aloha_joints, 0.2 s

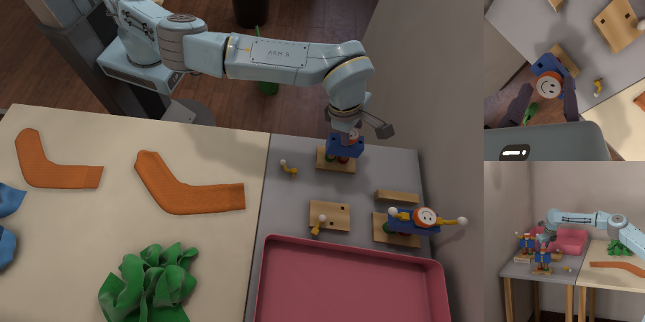R joints 36 73 74 50 128 -85 53, 786 -183 153, 33 -9 -94, -26 -97 0, 52. Torso joints 461. Camera 713 -565 701, -22 38 -90, 91 40 -5
[0.625, 1.269, 1.288, 0.881, 2.241, -1.479, 0.929, 0.72, 0.461]

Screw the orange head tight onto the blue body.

[0.622, 1.342, 1.438, 0.772, 2.253, -1.541, 0.512, 0.72, 0.460]
